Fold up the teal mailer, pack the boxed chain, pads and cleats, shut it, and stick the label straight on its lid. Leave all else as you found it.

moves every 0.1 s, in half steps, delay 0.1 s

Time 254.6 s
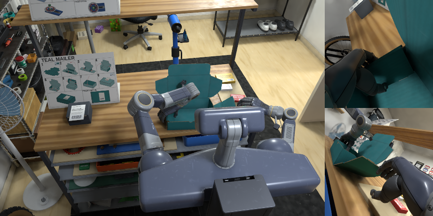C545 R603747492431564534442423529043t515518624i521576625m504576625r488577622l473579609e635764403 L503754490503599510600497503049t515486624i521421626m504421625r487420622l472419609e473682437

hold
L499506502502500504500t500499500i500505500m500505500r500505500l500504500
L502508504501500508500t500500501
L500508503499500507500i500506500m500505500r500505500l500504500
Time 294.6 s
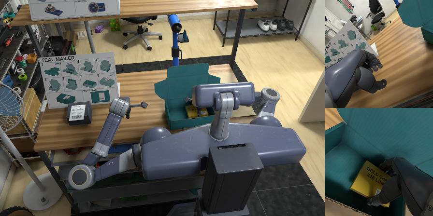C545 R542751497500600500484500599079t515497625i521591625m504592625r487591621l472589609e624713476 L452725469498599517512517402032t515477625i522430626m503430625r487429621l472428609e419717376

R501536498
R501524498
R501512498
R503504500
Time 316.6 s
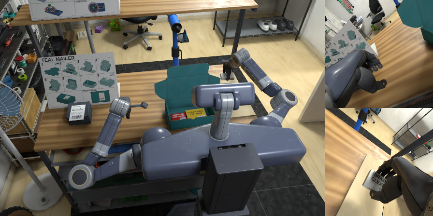C545 R590732551500600501496499600044t516516624i521575625m504575625r487575622l473571609e639709467 L452725469498599517512517402032t515477625i522430626m503430625r487429621l472428609e419717376

hold
hold
hold
hold
R509500474
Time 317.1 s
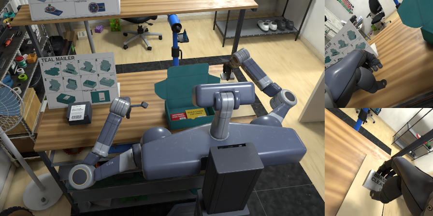C545 R590732551500600500496500600044t515516624i521575625m504575625r487575622l473571609e639710468 L452725470498599517512517402032t515477625i522430626m503430625r487429621l472428609e419717376

R517500444
R526500421500498500500e550508458
R529500407e554508449
R530500403499498502500e554510443
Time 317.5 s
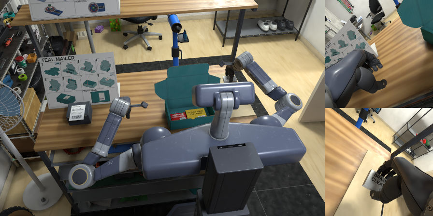C545 R593732541500600501495499600044t515516624i521575625m504575625r487575622l473571609e646712462 L452725470498599517512517402032t515477625i522430626m503430625r487429621l472428609e419717376

R530500403499496502500
R528502402
R519500404498496499500t498522496r501497499
R484502418498496499500e516498474
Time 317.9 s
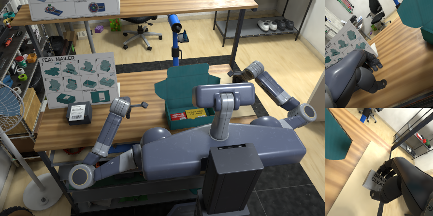C545 R600732520499600501493499600044t515516624i521575625m504575625r487575622l473571609e657716448 L452725469498599517512517402032t515477625i522430626m503430625r487429621l472428609e419717376

R444504436497496500500e498484509
R416504457497496500500
R405504471498496499500
R401504479500496500500t501523496m501494499r500497500
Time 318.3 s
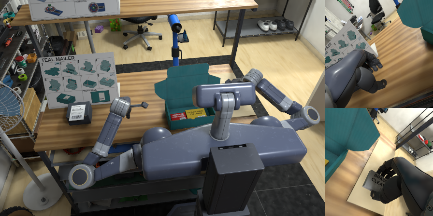C545 R590732506500600501490499600044t513516624i521574625m504575625r488575621l473571609e657715448 L452725469498598517512517402032t515477625i522430626m503430625r487429621l472428609e419717376

R403502480499496502500e440472570
R404502479499496502500e436468566
R402504477500496500500e427468564
R402504477500496500500e420474561
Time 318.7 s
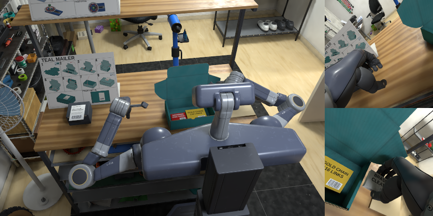C545 R568732502500600500487500599044t513516624i521575625m504575626r487576622l473571609e645710463 L452725470498599517512517402032t515477625i522430626m503430625r487429621l472428609e419717376

R404506479500496500500e415478554
R414518482500496500500e422486542
R427532485t502522496m500493498e434498531
R455554492e459518516
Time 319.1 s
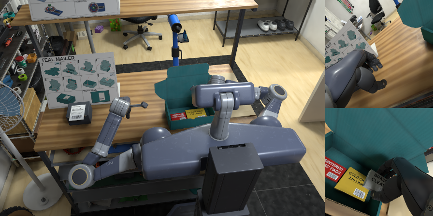C545 R547734498500600500485500599044t513516624i521575625m504575626r487576622l473571609e627706475 L452725470498599517512517402032t515477625i522430626m503430625r487429621l472428609e419717376

R483568499e490530502
R500566500e504530495
R504554498e507524495
R503538500
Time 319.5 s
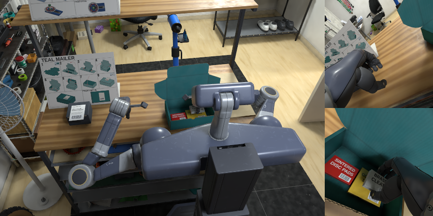C545 R541748497500600500484500599044t514516624i521575625m504575625r487575622l473571609e623713476 L452725470498599517512517402032t515477625i522430626m503430625r487429621l472428609e419717376

R501528498
R501514498500498500500
hold
hold
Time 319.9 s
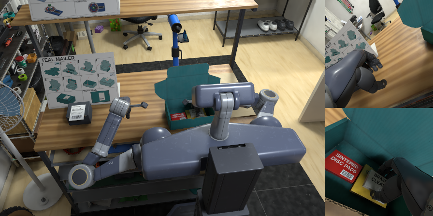C545 R541753497500600500484500599044t514516624i521575625m504575625r487575622l473571609e623716476 L452725469498599517512517402032t515477625i522430626m503430625r487429621l472428609e419717376

hold
R501502498t501511498i500494499m500497499r500498500
Rt501500500i500499500m500499500r500499500
Rt500499500i500502500m500502500r500502500l500502500
Rt499498500i500503500m500503500r500503500l500503500
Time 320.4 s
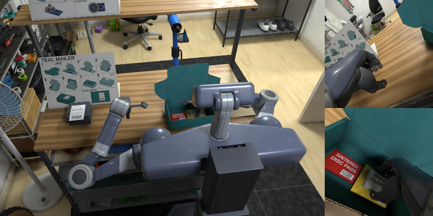C545 R541753497500600500483500599047t515513624i521576625m504576625r487576622l473572609e623716476 L452725470498599517512517402032t515477625i522430626m503430625r487429621l472428609e419717376

Rt499498500i500504500m500504500r500505500l500505500
Rt500496500i500505500m500505500r500506500l500510500
Rt500498500l500508500
Rl500506500
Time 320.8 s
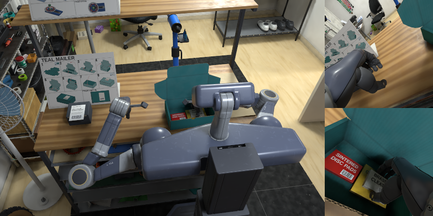C545 R541753497500600500483500599055t514511624i521580626m504581625r487581622l473580609e623716476 L452725469498599517512517402032t515477625i522430626m503430625r487429621l472428609e419717376

Rl500503500
Rt501501500
R503490497
R503470497
R503444497
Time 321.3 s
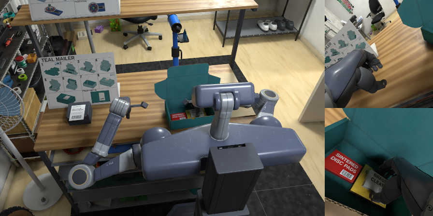C545 R541751497500600500483500599056t515511624i521582625m504582625r487583622l473584609e623714476 L452725470498599517512517402032t515477625i522430626m503430625r487429621l472428609e419717376

R503422497e491448508
R518418491502498501500
R544428484506494502500
R569444479510490503500
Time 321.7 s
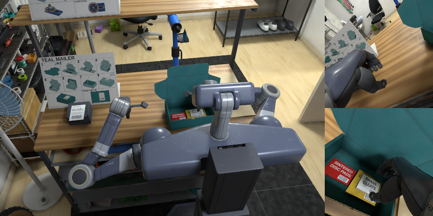C545 R542737496500600500483500599056t515511624i521582625m504582625r487583622l473584609e623707477 L452725470498599517512517402032t515477625i522430626m503430625r487429621l472428609e419717376

R583458477512488504500
R591468476515486504500e595514438
R591470476515486504500e597520425
R590470475513486503500
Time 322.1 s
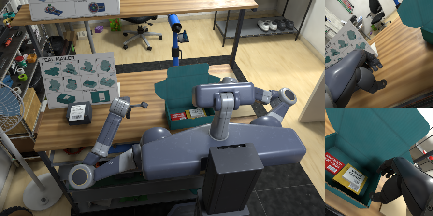C545 R559726492496599510474490596056t515511624i521582625m504582625r487583622l473584609e641708466 L452725469498599517512517402032t515477625i522430626m503430625r487429621l472428609e419717376

R590470475513486503500
R590470475512486504500
R590470475512486504500
R569478482510488503500
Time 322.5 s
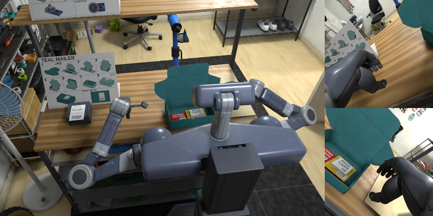C545 R581718487491597520464478590056t515511624i521582625m504582625r487583622l473584609e660722441 L452725469498599517512517402032t515477625i522430626m503430625r487429621l472428609e419717376

R533492491e515516466
Re508492494
hold
hold
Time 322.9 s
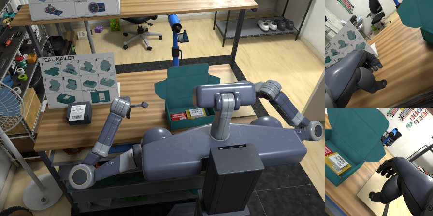C545 R587716485489597523460474588056t515511624i521582625m504582625r487583622l473584609e662725436 L452725469498599517512517402032t515477625i522430626m503430625r487429621l472428609e419717376

hold
B499500500
B491497503
B476493507
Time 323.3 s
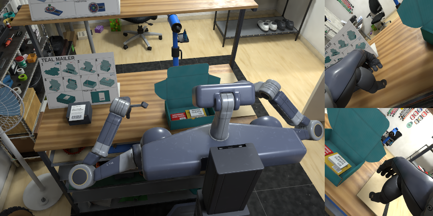C545 R587716485489597523460475588056t515511624i521582625m504582625r487583622l473584609e662725436 L452725469498599517512517402032t515477625i522430626m503430625r487429621l472428609e419717376

B463490511
R507496485503500500500 B457489513
B461490512
B474493507
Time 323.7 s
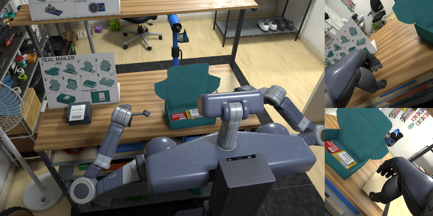C545 R590715472489597523458474587056t515511624i521582625m504582625r487583622l473584609e666724426 L455724453498598517515517403032t515477625i522430626m503430625r487429621l472428609e425717358

R497508513
hold
hold
hold
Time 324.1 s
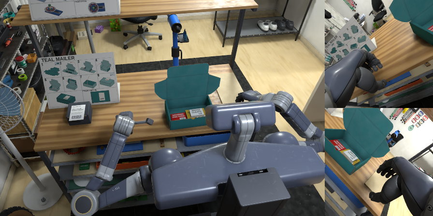C545 R591716468488597523457475586056t515511624i521582625m504582625r487583622l473584609e667725421 L457725447497599517516517403032t515477625i522430626m503430625r487429621l472428609e428717352

hold
hold
hold
hold
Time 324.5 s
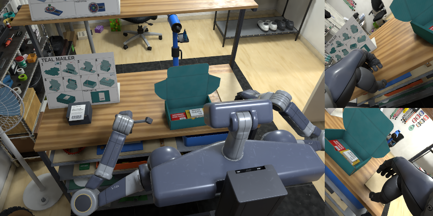C545 R591715467488597523457474586056t515511624i521582625m504582625r487583622l473584609e667725421 L457724446497598517516517403032t515477625i522430626m503430625r487429621l472428609e428717351

hold
hold
R504500508497504510500t500506500i500494500m500494500r500494500l500495500 L502496510500500490500t500498500i499501500r501503500l501502500
R507498523492508519500t500512500i500488500m500488500r500488500l500488500 L505492525501500480500t500493499i499503499m501501500
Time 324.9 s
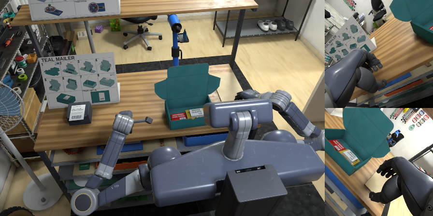C545 R591716467488597523457474587055t515511624i521582625m504582625r487583622l473584609e667726421 L457725446498599517516517403032t515477625i522430626m503430625r487430621l472428609e427717352

R507498536490510525500t500512500i500488500m500488500r500488500l500489500 L507490542503500471500t500497500i500503500m501502500r500502500
R507496542489510532500t500503500i500499500m500499500r500494500 L508486550504500467500t500495499i500503500m500501500l500501500
R507496542488512534500t500505499i500497499m500498499r500495500l500496500 L508486550503500464500t500501500i500500501m500501500
R507496542488514534500t500501500i500496500m500496500 L508486548503500464500e496508543
